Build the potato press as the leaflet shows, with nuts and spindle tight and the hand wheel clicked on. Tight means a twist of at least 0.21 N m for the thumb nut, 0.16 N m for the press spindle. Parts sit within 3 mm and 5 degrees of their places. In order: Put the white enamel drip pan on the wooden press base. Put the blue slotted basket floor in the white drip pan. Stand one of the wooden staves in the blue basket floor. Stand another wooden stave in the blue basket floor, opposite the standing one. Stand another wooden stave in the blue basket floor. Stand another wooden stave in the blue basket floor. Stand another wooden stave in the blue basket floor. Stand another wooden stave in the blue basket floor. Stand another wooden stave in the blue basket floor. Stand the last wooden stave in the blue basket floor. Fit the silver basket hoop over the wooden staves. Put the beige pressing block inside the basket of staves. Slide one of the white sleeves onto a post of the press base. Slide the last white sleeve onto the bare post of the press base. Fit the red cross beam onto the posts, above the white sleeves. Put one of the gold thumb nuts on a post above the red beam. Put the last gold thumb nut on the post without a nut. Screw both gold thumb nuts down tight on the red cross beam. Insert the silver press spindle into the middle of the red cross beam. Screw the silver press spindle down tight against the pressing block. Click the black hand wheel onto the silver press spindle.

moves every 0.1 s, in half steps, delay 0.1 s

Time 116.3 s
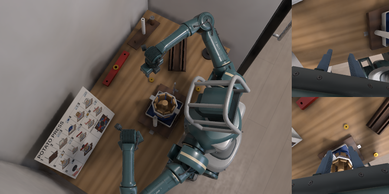C570 R496841410497600505581500559042e559790449 L473851314500600500587500549043e476815241

R490516615489596495500e531520526
R489518613488596497500e530520522
R487518614489596502500e526520519
R487516614489594503500e522520518
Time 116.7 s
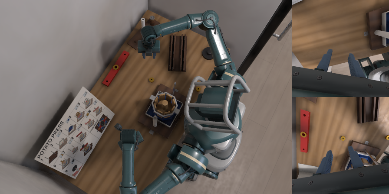C570 R494845436500600497599499489042e566795454 L473851314500600500587500549043e476815241

R487516614489594503500e517518514
R484516616490596506500
R482516617492596508500
R484516617494594509500
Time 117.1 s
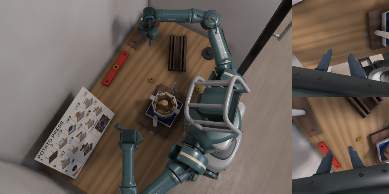C570 R491848462492599492566499425042e570799458 L473851314500600500587500549043e476815241

R483516619496594509500
R483516619498594510500
R484516617500592510500
R485516614502588511500
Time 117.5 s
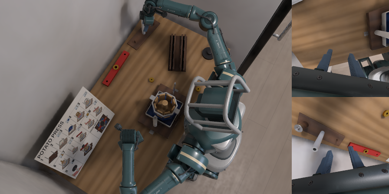C570 R488852488481598499500499400042e568803459 L473851314500600500587500549043e476815241

R487520594504572509500
R491526564503550505500
R492522533503526503500
R495512511502510500500
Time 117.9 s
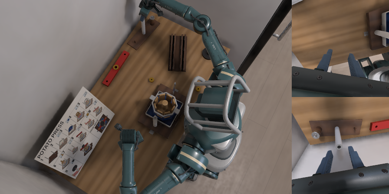C570 R487857506478597511454499411042e561808458 L473851314500600500587500549043e476815241

R498502501502502500500
hold
hold
R499516498502498499500
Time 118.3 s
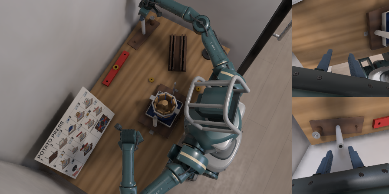C570 R486857507477597512452500412042e561809457 L473851314500600500587500549043e476815241

R499532498503498497500
R498540500e496506501
R498538500e500506502
R499538498
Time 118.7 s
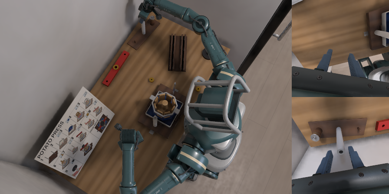C570 R486864507479597514452502412042e560810458 L473851314500600500587500549043e476815241

R500538500
R500522500
R500506500500500500494
hold
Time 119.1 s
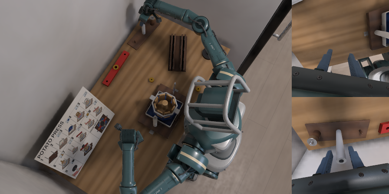C570 R486870507479597513453502412042e561812458 L473851314500600500587500549043e476815241

hold
R500500500500500500494
hold
R500500500500500500494
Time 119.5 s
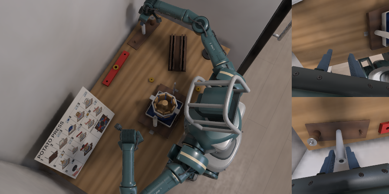C570 R486870507479597513453502412030e561812459 L473851314500600500587500549043e476815241

hold
R500500500500500500494
hold
R500500500500500500494
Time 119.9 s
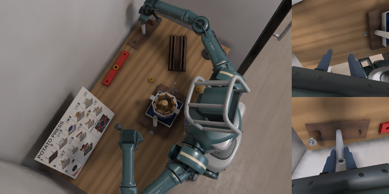C570 R486870507479597513453502412021e561812459 L473851314500600500587500549043e476815241

R500496500
R500480500
R500460500
R500446500
R501440496502498500500
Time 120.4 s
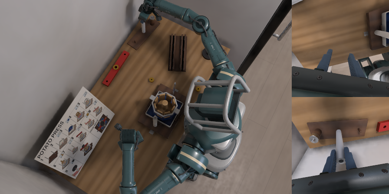C570 R486864507479597513453502412021e561811458 L473851314500600500587500549043e476815241

R507442479502488500500
R515444456500472500500
R524448428500452500500
R532452403500438500500
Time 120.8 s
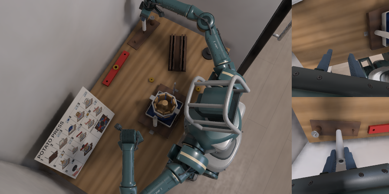C570 R488852500477597511466502406021e565804458 L473851314500600500587500549043e476815241

R538454394500432500500
R539452390498428500500
R539454392498428500500e549486502
R539454390500428500500e539486499
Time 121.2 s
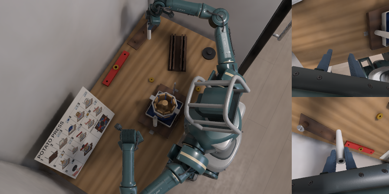C570 R496842477475597497518502402021e581800461 L473851314500600500587500549043e476815241

R541454391500428500500e529490499
R541454391498428500500e521490497
R541454393498428500500
R543454393499428498500
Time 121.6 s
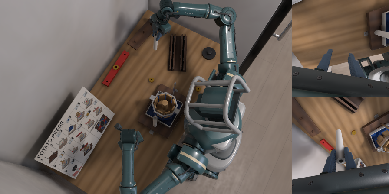C570 R504832453480597485566502425021e588797460 L473851314500600500587500549043e476815241

R543454393499428498500
R543454393498428500500
R542456395498428500500e485474486
R543454393500428498500e478468482
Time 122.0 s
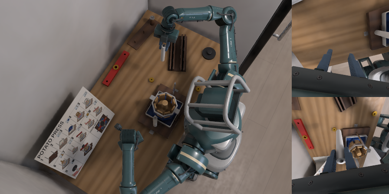C570 R513821430491597476595501470021e588794459 L473851314500600500587500549043e476815241

R540454395500430498500e468468480
R542456395499428498500e464466477
R541464401499430498500e463468474
R537478408499436498500e461474474
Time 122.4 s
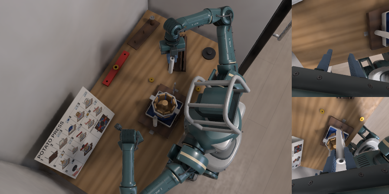C570 R522812407505597476597500523021e582787455 L473851314500600500587500549043e476815241

R523512440498458500500
R511540472498480500500
R504534493
R500512498
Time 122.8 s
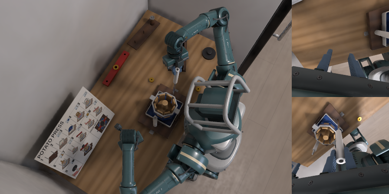C570 R527815395512597478588500548021e576785452 L473851314500600500587500549043e476815241

R500500498500500500500
hold
R500500502
R500508502
R499518504
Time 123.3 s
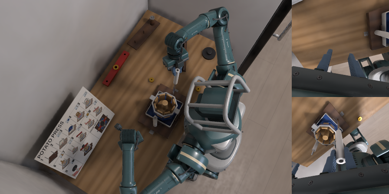C570 R527816395512597477588500548021e576786452 L473851314500600500587500549043e476815241

R499526504502500500500
R500530502
R500536500
R500546500e504512509
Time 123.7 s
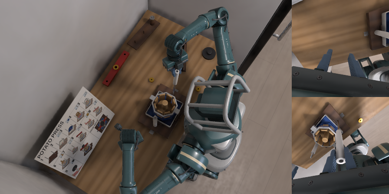C570 R527821396512597478587500549021e576788454 L473851314500600500587500549043e476815241

R500562500e503518511
R498576500e501526515
R498582500e496532516
R500584502500502500500e496532516
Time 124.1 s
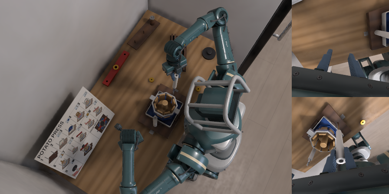C570 R527835396512597478587500549021e577792456 L473851314500600500587500549043e476815241

R500582502e495530513
R498582501e493530511
R498574501e492528508
R498564501e492526508
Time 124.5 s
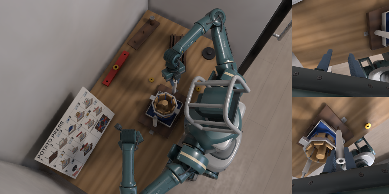C570 R527853396513597478588499548021e575799459 L473851314500600500587500549043e476815241

R498548501e492520506
R498532501e495512503
R498514501
hold
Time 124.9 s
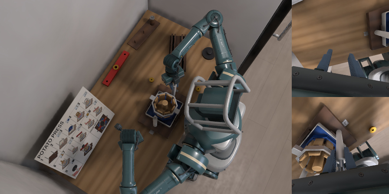C570 R527865396512597478588500548021e574804461 L473851314500600500587500549043e476815241

hold
R498500501500500500511
hold
hold
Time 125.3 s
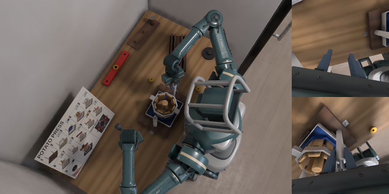C570 R527865396512597478588500548026e574804461 L473851314500600500587500549043e476815241

hold
R500488500
R500470500
R500454500
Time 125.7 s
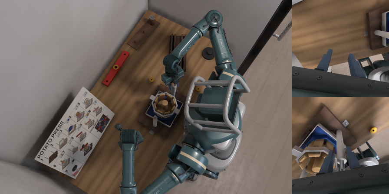C570 R527864396512597478588500548032e574804461 L473851314500600500587500549043e476815241

R500446500
R486458513500506500521
R464484537498514501500e510500502
R445510559497524503500e509512506
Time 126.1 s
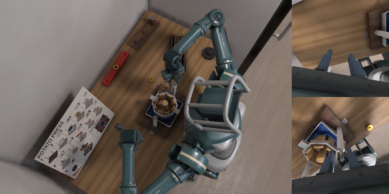C570 R526854397512597478588500547034e575801460 L473851313500600500587500549043e476815241

R431526572497530503500e502520507
R424534576499532504500e494524507
R419538577499534504500e486524505
R416538574499534506500e477520501
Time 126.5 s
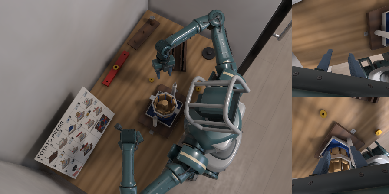C570 R512859412505597475596502527053e576804461 L473851314500600500587500549043e476815241

R413540571501534506500e468518496
R406540564501534506500e455516491
R402540556499534506500
R397538549501534506500
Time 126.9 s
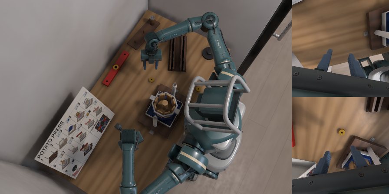C570 R493867428495596474600506502053e569809461 L473851314500600500587500549043e476815241

R393538542501534506500
R389538533501534504500
R386540528501534504500
R391538523502534507500
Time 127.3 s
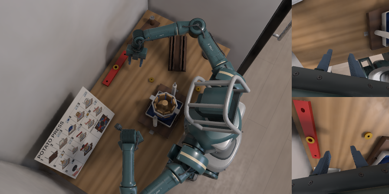C570 R470876438486596477597509476053e553814455 L473851314500600500587500549043e476815241

R396536522502532507500
R407536518501528504500
R431538512501520504500
R457534506501512502500
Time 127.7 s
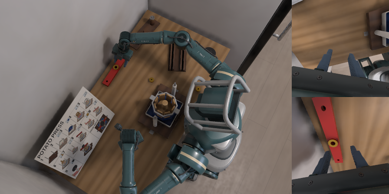C570 R449884443478596482588512455053e535823441 L473851314500600500587500549043e476815241

R481518502
R494504499
hold
hold
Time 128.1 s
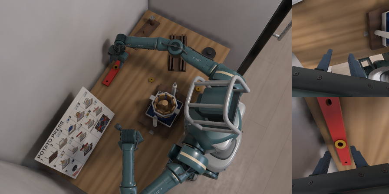C570 R443888444476596484586513450053e529827435 L473851314500600500587500549043e476815241

R496514499
R496530501502500500500
R496536501
R498538500
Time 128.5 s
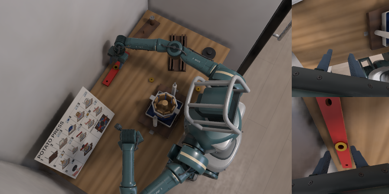C570 R443892444476596485586514451053e528829434 L473851314500600500587500549043e476815241

R500536500
R500534500
R498520500
R498508500500500500460
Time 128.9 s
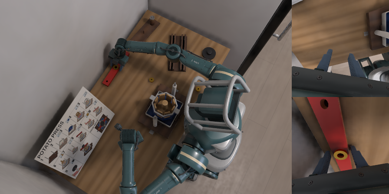C570 R443900444476596485586514451053e527834432 L473851314500600500587500549043e476815241

R500500502500500500460
R502500500500500500460
R500498500502500500460
R500496500502500500490
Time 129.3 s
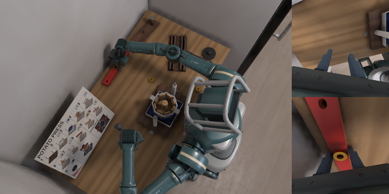C570 R443900444476596485586514451041e527835431 L473851314500600500587500549043e476815241

R502482499500500500490
R505462495500500500490
R517450481
R533448467500500500500e546440555
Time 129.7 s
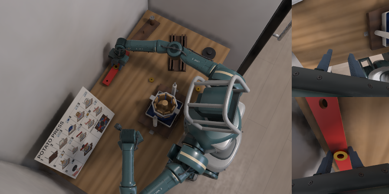C570 R443895443476596486586514451040e529831434 L473851314500600500587500549043e476815241

R543454459
R554450449
R565442436498500500500
R571434429
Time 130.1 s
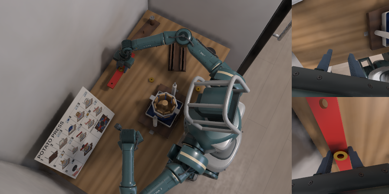C570 R454885433476596486586514450040e539819445 L473851314500600500587500549043e476815241

R573434429499500498500
R570436431
R571436429e541444508
R571436429499500498500e538444503
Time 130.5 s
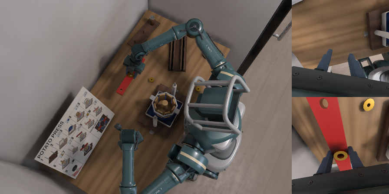C570 R469872417476596485585513450040e551807451 L473851314500600500587500549043e476815241

R571434429e535448498
R570436431
R570436431
R571434429499500498500
